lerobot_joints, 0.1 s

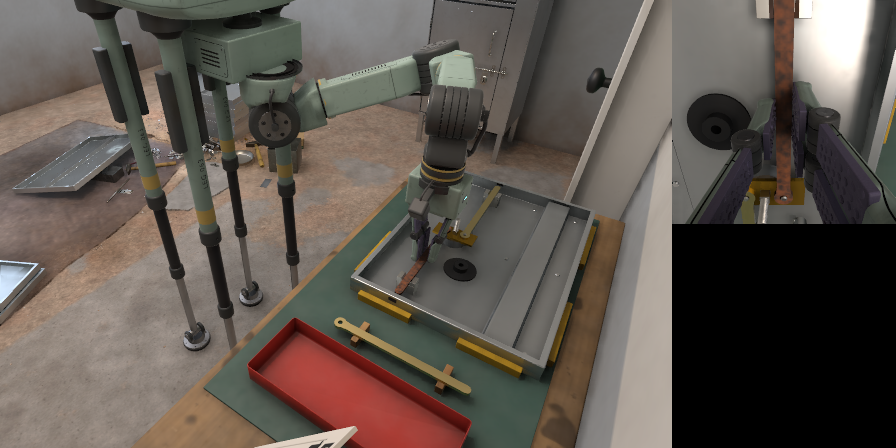R joints -47 105 77 110 71 96 20, 664 -86 861, 0 -1 -100, -100 -7 0, 11. Torso joints 533. Base. Camera 882 -623 1346, -48 63 -61, 79 62 1
{"j1.pos": -46.6, "j2.pos": 105.2, "j3.pos": 77.0, "j4.pos": 109.6, "j5.pos": 70.9, "j6.pos": 96.4, "j7.pos": 19.9, "grip.pos": 9, "t1.pos": 532.8, "forward.pos": 0.0, "left.pos": 0.0, "turn_left.pos": 0.0}

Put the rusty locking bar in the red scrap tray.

{"j1.pos": -46.5, "j2.pos": 106.3, "j3.pos": 75.6, "j4.pos": 108.6, "j5.pos": 69.6, "j6.pos": 97.6, "j7.pos": 20.2, "grip.pos": 0, "t1.pos": 532.9, "forward.pos": -0.1, "left.pos": 0.1, "turn_left.pos": 0.0}
